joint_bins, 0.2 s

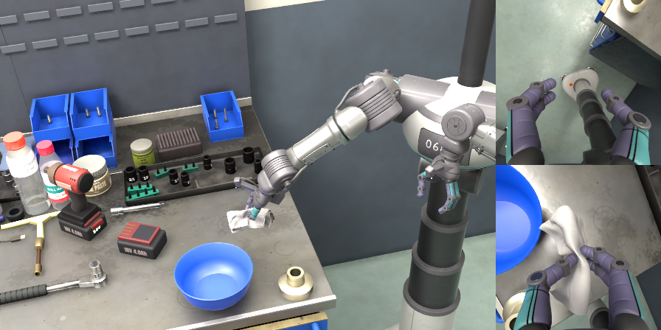R joints 119 -21 -42 93 -152 37 -57, 367 -336 130, 0 -49 -87, -89 -40 23, 2, tips 0 -5 94, 8 7 96, -8 9 96. L joints 100 26 107 125 96 96 -10, 260 30 232, 22 -13 -97, -35 -94 5, 45, tips 0 29 96, 8 -27 97, -8 -28 97. Torso joints 416. Camera 1176 256 985, -66 -48 -58, -55 83 -7

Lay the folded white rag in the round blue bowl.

125 135 132 112 123 121 111 0 128 128 128 128 128 128 128 127 128 128 128 128 128 128 128 128 139 128 128 128 128 128 128 128 128 128 128
